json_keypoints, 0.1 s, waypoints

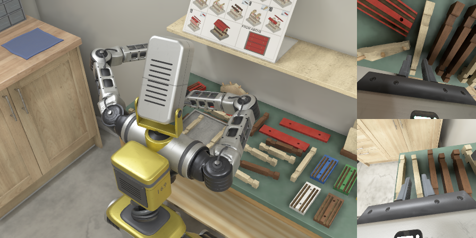R 302 290 67, -10 78 -62, 99 14 2, 28. L 479 359 55, 0 0 -100, -100 -5 0, 28. Base. Camera -650 -665 1198, 57 48 -66, 62 -79 -4
{"right": {"points": [313.2, 197.2, 141.9, 277.9, 287.1, 66.7, 325.4, 293.6, 67.5]}, "left": {"points": [479.6, 358.7, 175.3, 455.4, 357.7, 55.3, 503.1, 360.1, 55.2]}, "base": [0.0, 0.0, 0.000]}

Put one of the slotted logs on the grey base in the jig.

{"right": {"points": [313.8, 197.6, 135.0, 277.9, 288.2, 61.1, 325.5, 294.6, 61.3]}, "left": {"points": [479.6, 358.7, 176.3, 455.4, 357.6, 56.4, 503.1, 360.0, 56.3]}, "base": [0.1, 0.0, 0.001]}
